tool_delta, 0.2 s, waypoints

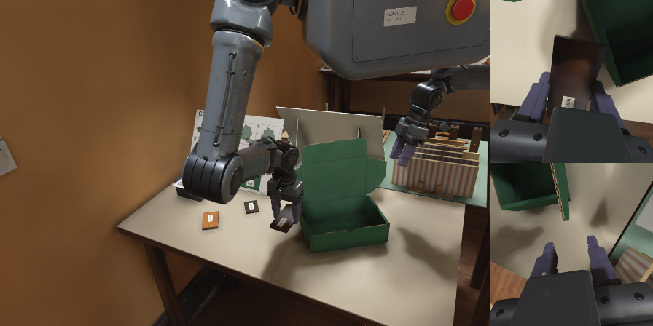R 430 589 1007, -33 94 -7, -10 3 99, 43. L 53 669 868, 0 100 0, 85 1 -53, 55. Base. Camera 1565, -5 48 88, 99 11 0

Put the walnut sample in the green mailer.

R500500500 L519523500499500518490 B500500500
